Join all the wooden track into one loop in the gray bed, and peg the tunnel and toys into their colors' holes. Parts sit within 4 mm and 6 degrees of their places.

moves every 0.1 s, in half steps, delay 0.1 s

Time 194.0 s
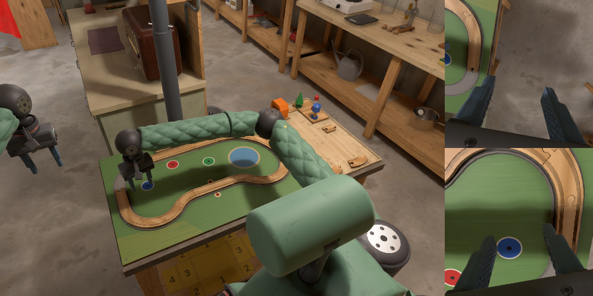C543 R426715433499600501420500440053e545674472 L375653396500600500410500457055e362634276

R634472525499468498500e615504536
R636490526501468498500e616514530
R636494527501468498500e622512525
R634500525499468498500
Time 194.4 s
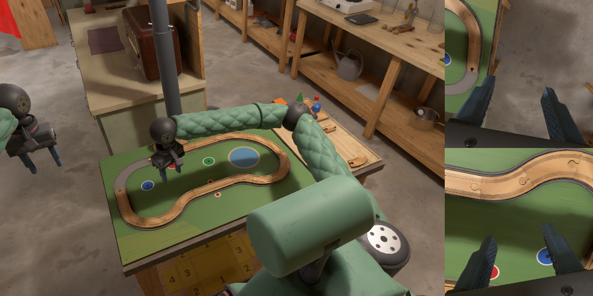C543 R454708438499600501436500423053e571673480 L375653396500600500410500457055e362634276

R632496524498468499500
R632498524498468499500
R634498527501468498500
R632500526501470498500e632512491
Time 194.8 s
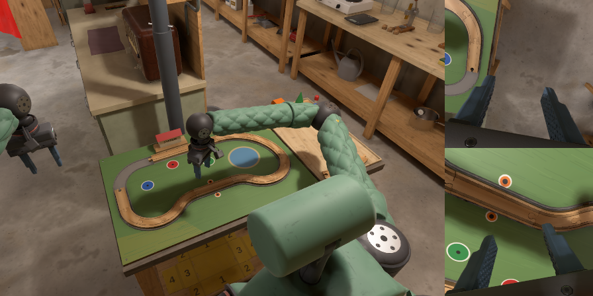C543 R482708443499600500456500410053e600676483 L375653396500600500410500457055e362634276

R632500526501470498500
R636498526499468498500
R634496525498468499500
R634498527500468500500
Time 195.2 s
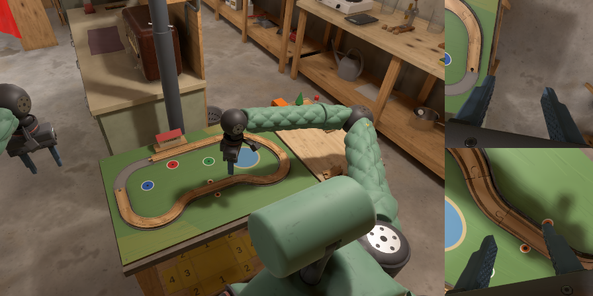C543 R510708449500600500478500403053e629679479 L375653396500600500410500457055e362635276

R634498527501470498500e638512449
R632500526501470498500e633504439
R634498527501468498500
R634498525500468500500
